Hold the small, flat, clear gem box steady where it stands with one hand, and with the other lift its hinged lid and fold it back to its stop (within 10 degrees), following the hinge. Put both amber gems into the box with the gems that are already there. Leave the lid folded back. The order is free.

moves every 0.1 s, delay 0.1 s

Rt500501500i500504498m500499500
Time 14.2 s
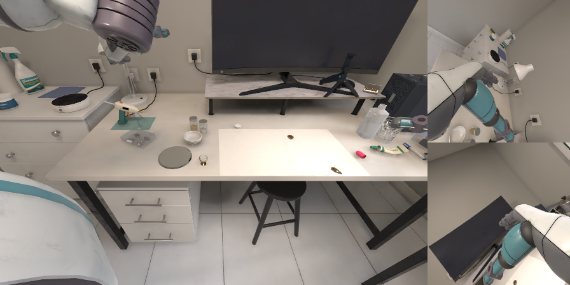C538 R603539331449510586579467551119t521486652i530630654m506630655e600631196 L449520388519521596593464490119t521513652i530370654m506370654e367466300

Rt502509501i502510496m500482501
Rt504521503i504509496m500480501
Rt504525502i504510495m498484502
Rt504524500i503509495m499480498
R500500500t503518499i501512493m501481497
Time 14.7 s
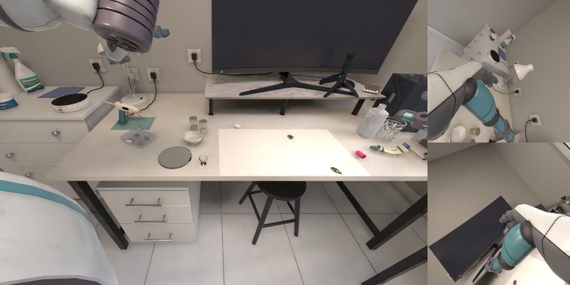C538 R603539331449510586579467551095t525510655i534642648m505609656e600631196 L449520388519521596593464490119t521513652i530370654m506370654e367466300

Ri501513492m502481496 L500500500
Ri501513491m501482494
Rt500501500i501513491m500482494
Ri501512490m500483492
Ri501510491m501484491
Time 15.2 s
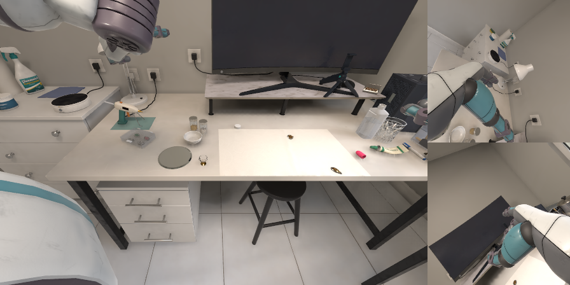C538 R603539331449510586579467551076t528524654i536663634m506577648e600631196 L449520388519521596593464490119t521513652i530370654m506370654e367466300

Ri501506494m501485490
Ri501507494m501486490
Ri501506494m500487489
Ri501506493m501488488
Ri501505493m500489487 Li498500500m500510500
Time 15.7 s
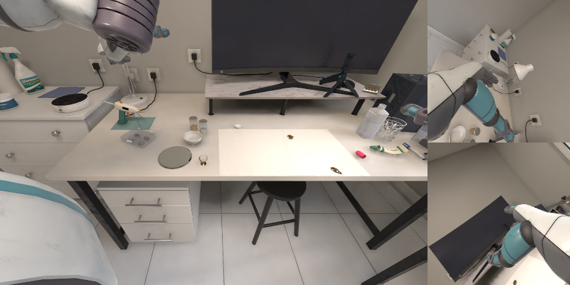C538 R603539331449510586579467551069t527524654i537673625m507552630e600631196 L449520388519521596593464490119t521513652i530370654m506370654e367466300

Ri501506493m500490487 Li496500500m500537493
Rm500493488 Li493500499m501564468
Ri500506493m500497491 Li494500499m502558450
Ri500502497m500499493 Lm504532451
Rm500501494
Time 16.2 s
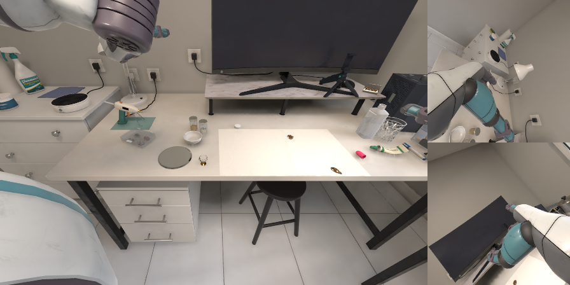C538 R603539331449510586579467551066t527524654i538680617m507540611e600631196 L449520388519521596593464490087t521514652i522371653m508441612e367466300

Ri500497503m500501494 Lm500502489
Rm500501495 Lm500501496
Rm500501497
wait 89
R498500500 L500501502i500502501
R489503502499498502500 L499508510503502503500t500496501i500508502
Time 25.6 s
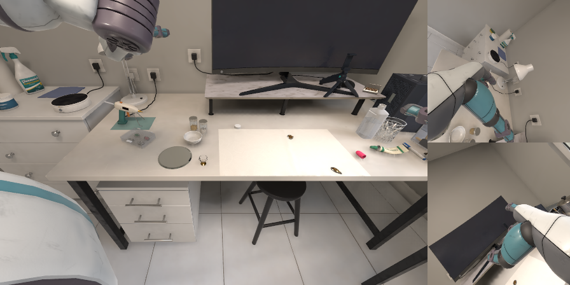C538 R603539331449510586579467551065t527524654i538677620m507542603e600631196 L449520388519521596593464490085t521514652i522371653m509446593e367466300

R478506505497497505500 L497517520505504505500t500495501
R465509508495495507500 L495527531508507508500t500496501
R456510510494493509500 L493533539511509510500t500495500e505510523
R449512510494492510500 L491537541512512512500t500495501i500504501e504513523
R447513511493492511500 L489538539511513512500t500498500i499500500e502514520
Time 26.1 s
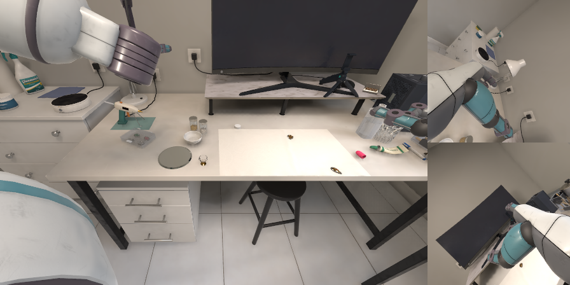C538 R588542333441510581578479559065t527524654i538677620m507542603e596633201 L447531402527512596594477476074t522507653i522379655m509446593e370468306

R445513511493491511500 L487537533509515511500e501511514
R446512511493491511500e487503515 L486536528507516511500e500508509
R446513510493491511500e495500510 L484534523506518511500i500499500
R446513510493491511500e502497507 L483533519504518510500
R446513511493491511500e501497509 L482531515502519510500
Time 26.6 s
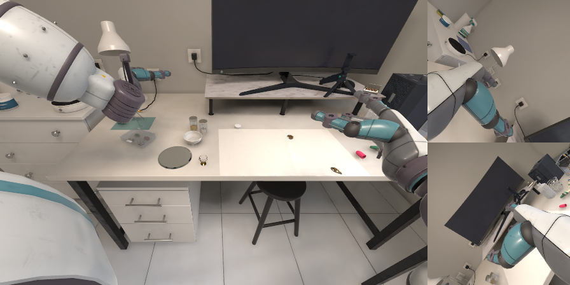C538 R560549338429506570570502571065t527524654i538677620m507542603e587637210 L442549417550507586586500449073t522506653i521378655m509446593e370473313

R446512511493491511500e502495510 L482529512501519510500
R446513511493491511500e503494511 L481527508500519510500
R446514511493491511500e507491511 L481526505499519509500
R446514511493491511500e509490512 L480524503497519509500
R446514510494491511500e514485513 L481524502497519509500
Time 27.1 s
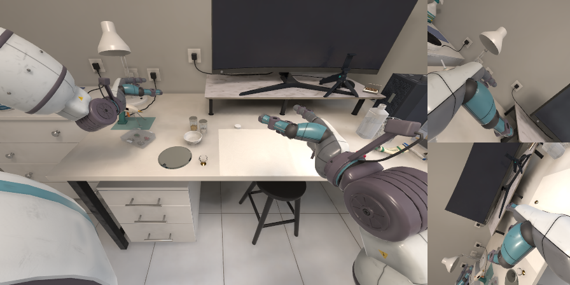C538 R532555343419498558556524579065t527524654i538677620m507542603e587635215 L434563421574516566565513425073t522506653i521379655m509446593e368475312

R446514510494491511500e507488516 L480523500496519509500
R446514511493491510500e490498520 L481523499496519509500
R445514511493491510500e473507523 L480521498496519509500
R445515511493492511500e466511521 L481522498496519509500
R446515511493492511500e464511519 L481522497495519509500
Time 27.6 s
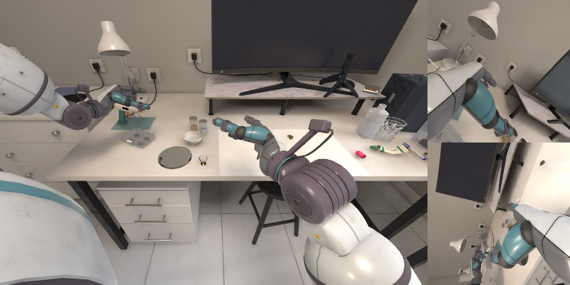C538 R504562348412488546538542582065t527524654i538677620m507542603e584633224 L425575419587531538535515407073t522506653i521379655m509446593e364477310

R446514512493492511500e463510519 L481521497495519509500
R445514512493491511500e463510518 L481522497495519509500
R445515511493492511500e466507517 L481524498495519509500
R445515512493492510500e484497518 L481525499495519508500
R445515512494492510500e503485523 L481525498495519508500
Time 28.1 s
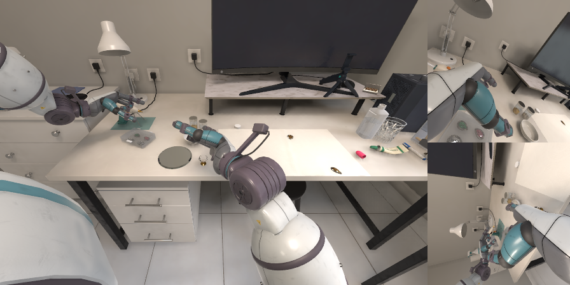C538 R475569353410476536516558580065t527524654i538677620m507542603e566638233 L416587417589546505501510401073t522506653i521379655m509446593e368480317

R446515512494492510500e513477527 L481526498495518508500
R446516511494492511500e512474530 L482527499496516508500
R446516512493492510500e509470533 L482527501497514506500
R446518512493492510500e505468536 L483527502497511505500
R446517513494492509500e500466539 L485524503498507503500
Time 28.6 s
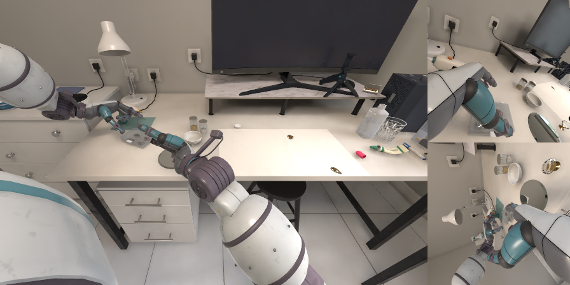C538 R447576358411462527494567574065t527524654i538677620m507542603e568628247 L406601415580556477472502404073t522506653i521379655m509446593e372490330

R447519513494493509500e494467539 L489519503
R450517513495493508500 L495510503
R454517513495494507500 L498504501
R463516513496496505500 L500500500
R470515513497497503500
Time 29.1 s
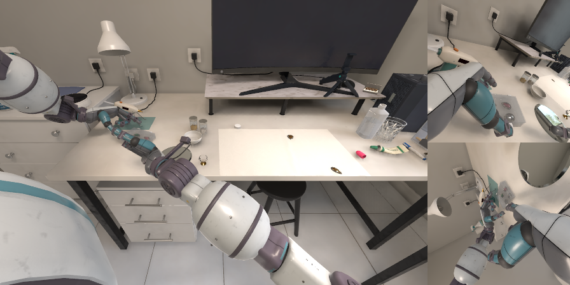C538 R422584364415451521475571565065t527524654i538677620m507542603e562614264 L402607416578557473468500405073t522506653i521379655m509446593e371498334

R479513512
R485511511
R493507506
R497502502
hold
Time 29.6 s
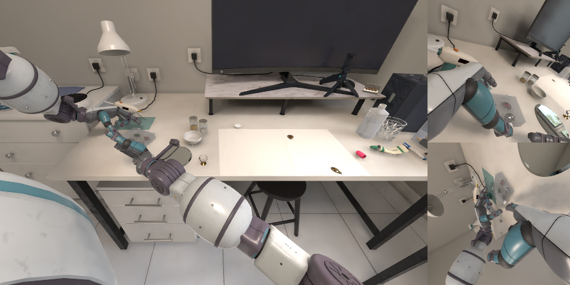C538 R414589369416450520472572564065t527524654i538677620m507542603e554610270 L402607416578557474468500405073t522506653i521379655m509446593e372498334

hold
hold
R499506505496503504500 L497508503500501501500
R498511510493505507500 L494515506
R496515514492506507500 L491521507
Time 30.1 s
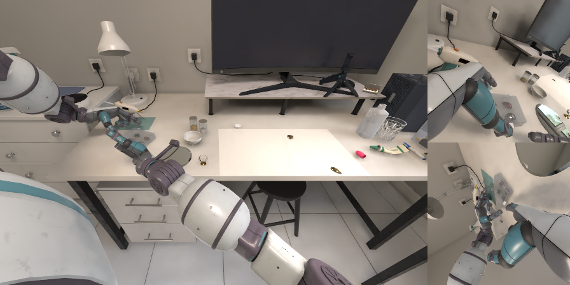C538 R413591370418448524471573562065t527524654i538677620m507542603e552613269 L402609417577558473467500406073t522506653i521379655m509446593e371499334

R496512517494505506500 L490521508
R496509515496503504500 L491518506501500500500
R497506512 L493514504
R499504507 L496508501
hold
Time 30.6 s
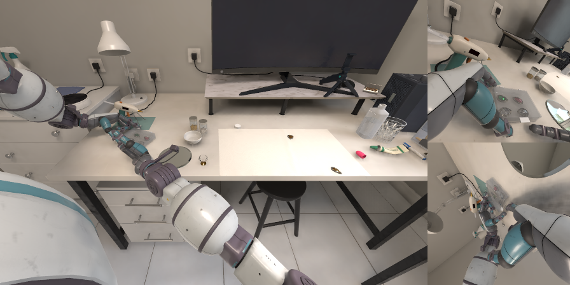C538 R412595378423444532469575558065t527524654i538677620m507542603e543619266 L397618419577558473467500406073t522506653i521379655m509446593e370509337

L500500500
hold
hold
Lt499496500i500503500
Lt499493500i500506500
Lt500490500i500508500
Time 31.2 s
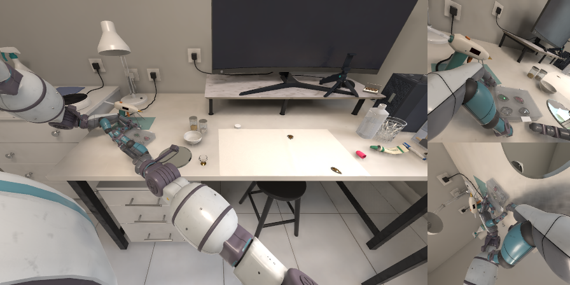C538 R412596378423445532470576558065t527524654i538677620m507542603e542619266 L397618419577558473467500406071t522505653i521380655m509446593e369510337

Lt500494500i500509500
Lt500495500i500503500
Lt500499500i500499500
Lt500494500i500504500m500500499
Lt500489501i501511501m500501496
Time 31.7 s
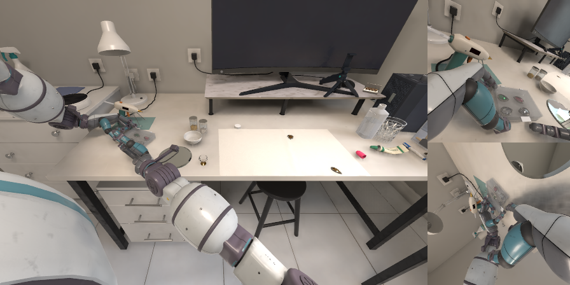C538 R412596378423445532470576558065t527524654i538677620m507542603e542619266 L397618419577558473467500406059t521496653i521387655m509446593e369510337

Lt500486501i501514501
Lm500500496
Lt501485500i501514500m500500496
Lm500500496
Lm500500496
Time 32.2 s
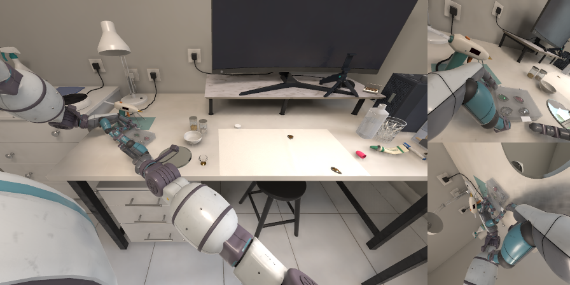C538 R412596378423445532470576558065t527524654i538677620m507542603e542619266 L397618419577558473467500406056t521494654i521389655m509446586e369510337

Lm500500496
hold
R499500501 Lm500499497
R497500504
R494501507501500500500
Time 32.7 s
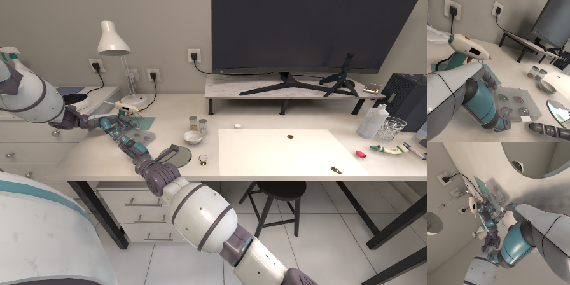C538 R412596378423445532470576558065t527524654i538677620m507542603e542619266 L397618419577558473467500406056t522494654i521389655m509446581e369510337

R493501508 Lm500499498
R494501508
R496497505501500500500
R498494502502500499500
R499493499504501497500
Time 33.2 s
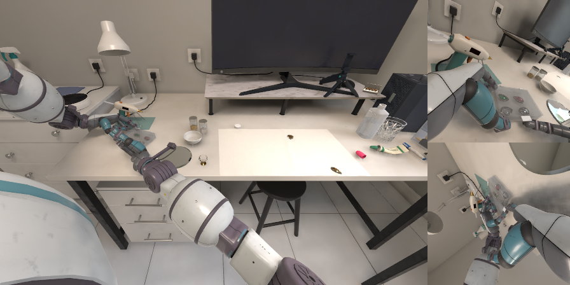C538 R409595381423444531469574560065t527524654i538677620m507542603e540615270 L397618419577558473467500406057t522494654i521389655m509444579e369510337

R498495496507501496500
R496498495509501494500i500501500
R496499495510501493500i501501499
R496499496511501492500
R497500496512502492500
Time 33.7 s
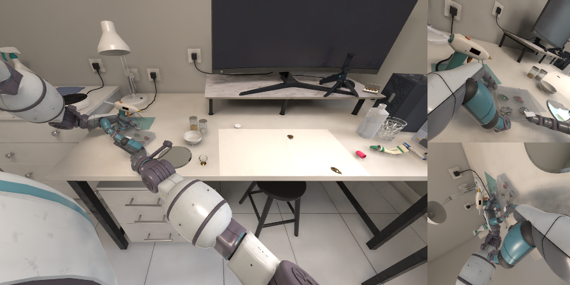C538 R407593379418448525477568569066t527524654i538678619m507542603e539616269 L397618419577558473467500406057t522494654i521389655m509444579e369510337

R498501497513502491500
R499503497512502491500i500499501
R500502499512502491500
R499503499512502491500 Lt499486500
R499503500512502491500
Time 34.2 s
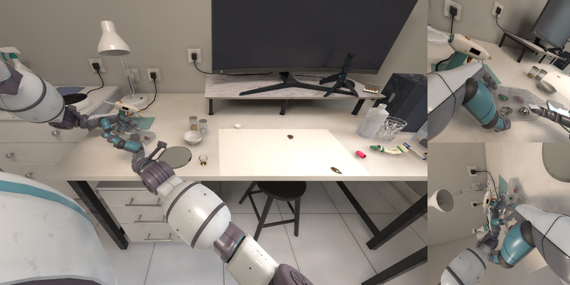C538 R406595378411457517489554583066t527524654i538677620m507542603e538618268 L397618419577558473467500406057t522494654i521389655m509444579e369510337

R499504500511502491500
R500505500511503490500
R500505501511503490500e493508493
R501503502510503490500e493507494
R503501505510503490500
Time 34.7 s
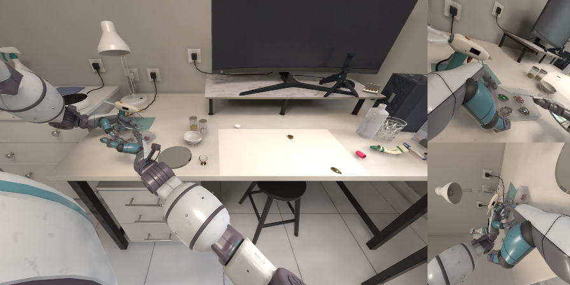C538 R406597378406469513501537593065t527524654i538677620m507542603e536620267 L397618420577558473467500406057t521494654i521389655m509444579e369510337

R507496509507502490500
R512491514504501491500
R514486515500500494500
R515487515498499496500i500501499
R514489515497499498500
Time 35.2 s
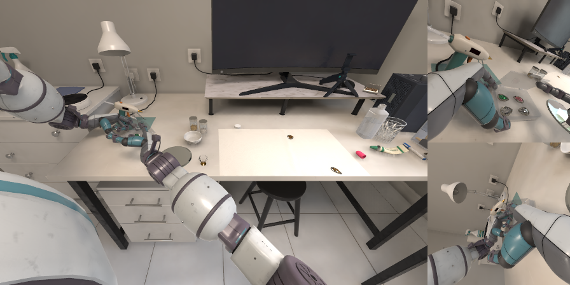C538 R410595383402482513507530595065t527524654i538677620m507542603e540614271 L397618420577558473467500406057t521494654i521388655m509444579e369510337

R514492515496499498500i500502499
R512495513496499498500
R511496513497500498500
R510498511497500498500i501499500
R508499509497499499500i501501498
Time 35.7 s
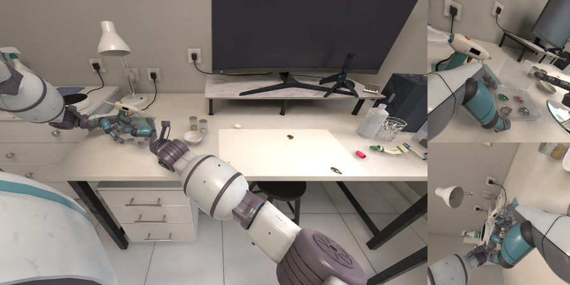C538 R417591390402486513507535593066t527524654i537678619m507542603e548600279 L397618420577558473467500406057t521494654i521389655m509444579e369510337

R508499509498499499500
R506499508498500499500i500501499
R504500504i500499501
Ri499498503
Ri499498503
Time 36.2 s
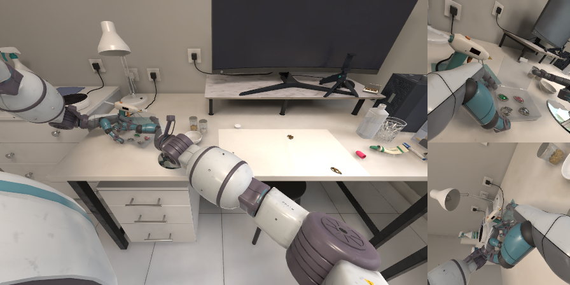C538 R420591394402487512507538592066t527524654i538678619m507542603e552591283 L397618420577558473467500406057t521494654i521389654m509444579e369510337

Ri499499501
Ri500500499
hold
hold
R500500501i500501499 Lt500491500i501509501
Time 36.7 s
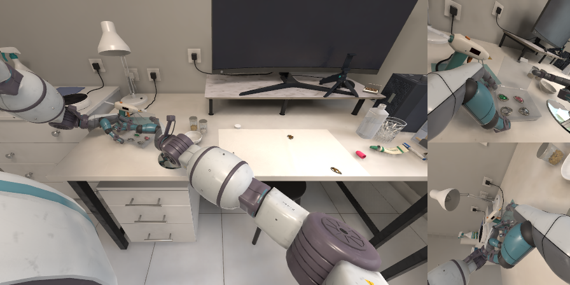C538 R420591394402488512507538592065t527524654i537676620m507542603e552591282 L397618420577558473467500406057t521494654i521389654m509444579e369510337

Ri501500501 Lt500499500i500502500
R501500502i501499503 Lt500501500i500499500
Ri501499502
R502500502i500500499 Li500499500
R502500500 Lt500501500i500499500
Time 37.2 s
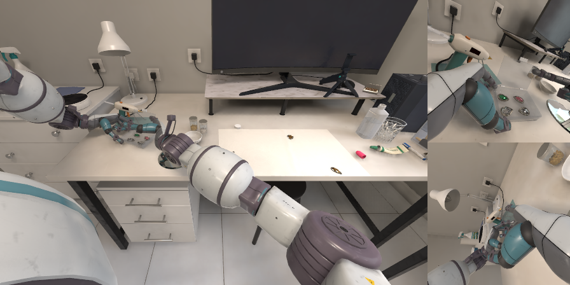C538 R420591394402488512507538592065t527524654i538676622m507542603e552590283 L397618419577558473467500406060t521496654i521387654m509444579e369510337

R503500492i499502498 Lt500504500i501496500
R504500482 L499499500t500508500i501492500m500501506
R509496470 L493497502t500507500i501492500m500502509
R513491461 L485494504500499500500i500496500m500502509
R517487455i500500499 L476490500501498500500t500502500m500500507
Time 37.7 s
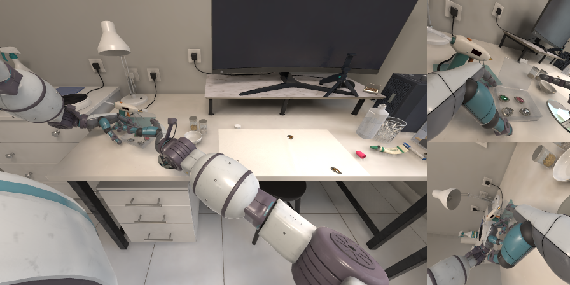C538 R423590386402488513507538592066t527524654i537678619m507542603e555597278 L396618420577558473467500406072t521504653i522378654m509446586e369510337

R517486455 L470486494i500501500m500499505
R515486459i501500500 L468484490501499499500
R512488466e520511483 L470486489500499498500
R509491473i500499501e517505488 L475490490499498497500m500500501
R508494481 L481493492498499497500
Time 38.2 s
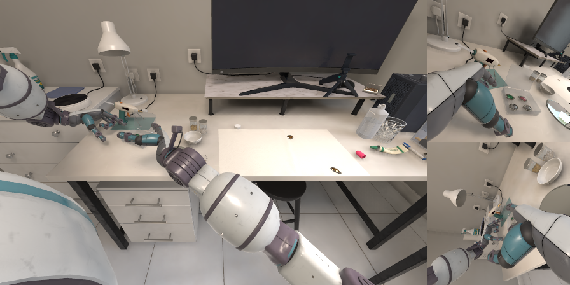C538 R431584366402488513508538592066t527524654i538678619m507542603e565611265 L381611417579557476470502405073t521506653i522378654m509446592e369508336

R504496489 L490495495
hold
hold
L500501501
hold
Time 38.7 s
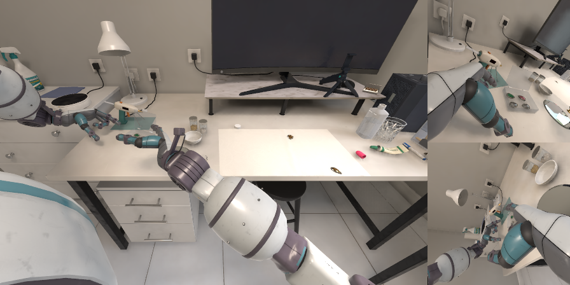C538 R432583362402488512507538592065t527524654i538677620m507542603e569613262 L377609415580555476470501404073t521506653i522378654m509446593e368508335

hold
Le495501496
Le492501492
Le490502491
hold
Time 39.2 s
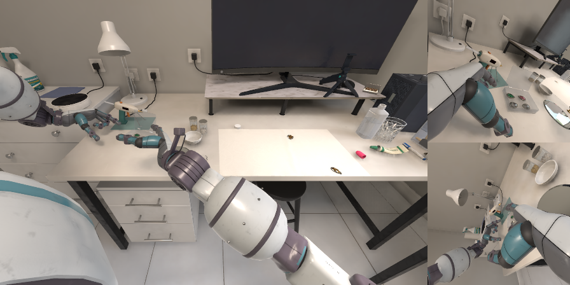C538 R432583362402488512507538592065t527524654i538677620m507542603e569612262 L377609415580555476470501405073t521506653i522378654m509446593e367509334

Le492502492
Le491503491
Le490504491
R500499499t494499499i498489511m500506515 Li500502500
R509500496500501499500t494495499i493438534m498554551 L508496497501502499500t500496500i500506500e495498494
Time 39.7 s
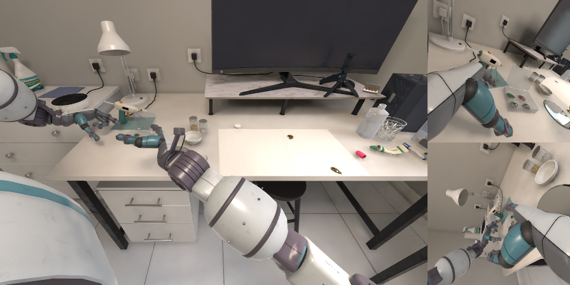C538 R432582362402488512507538592065t527524654i537676620m507542604e569612262 L377609415580555476470501405073t521506653i522379654m509446593e362510330

R520500492500503498500t495492499i493432531m498550545e518499491 L519491494503504498500t500493500i500509500e496494493
R534500487500505496500t499490500i496453516m499546524e533493486 L533485490505508496500t500491500i500510500
R544500482499506495500t500489501i499484503m500525505e538494480 L542481486506510495500t500490499i500510500
R551500480499506494500t500489501i499500501m500518502e536503470 L548478485506512494500t500490499i500510496
R553500479499506494500t500489500i499505500m500514500e535505467 L550477484506513494500t500491497i500510490
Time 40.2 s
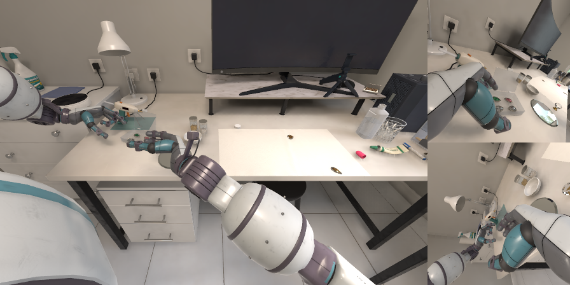C538 R447583357402494520516538591076t522510654i530608655m506604655e580611256 L391603410580552471460510409053t522493653i522394654m509446593e361506326

R553500478499507493500t500490500i500509500m500511500e537500466 L552477484506512494500t501491492i502509486
R554501478499507493500t500490500i500510500m500510500 L553478485506511495500t502490484i503508485
R554501478499507493500t500489500i500510500m500510500 L554478486506510495500t502491483i502508491
R554501478498507494500t500490499m500511500 L555480487506509496500t501492489
R554500479498506494500t500492498i500507499m500509500e538486464 L556481489505506497500i500504500
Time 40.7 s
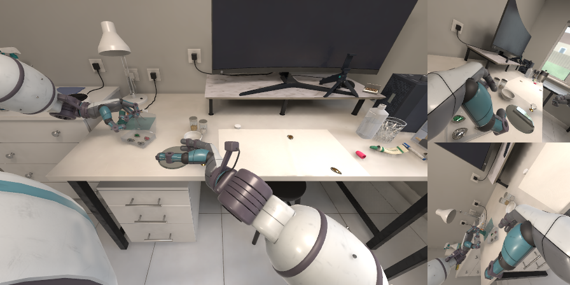C538 R474584346405506532532537587110t521492653i530623655m506623655e598612239 L418592403578549461445523420029t524477635i525410635m509446593e361500324

R554500479499506494500i500506499e538483463 L556483489503504498500i501504500
R554500479499507493500e537482462 L557485490502502499500
R553502478499507493500e533483459 L557486492502500500500t500499500i500502500
R553501479498507493500t500499500e531481458 L558487494502498501500t500495500
R554501479498507493500e530480456 L559489495501496502500t500498499i500502499
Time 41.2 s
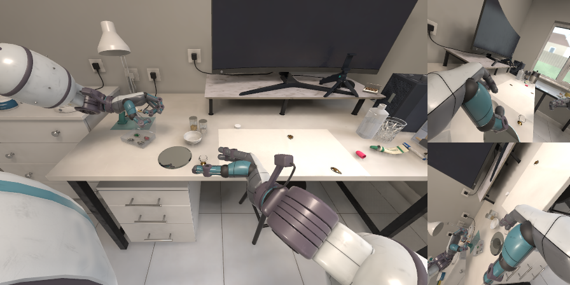C538 R502584336411516543546534582119t521487652i530629654m506630655e615605220 L446584398576550459441528424022t524473633i525414635m509446593e362495322

R554500478499507493500e528479455 L559492496500493503500t500500499i500501500
R554501478499507493500e526478453 L559495497499490504500t501500500
R553500479499507494500 L559496499498488505500t500498500i500503499m500500499
R553500479498507494500 L560497500498487505500t500500501i500499500m500500501
R553501479498506493500 L559499502497485506500t500499500m500500501
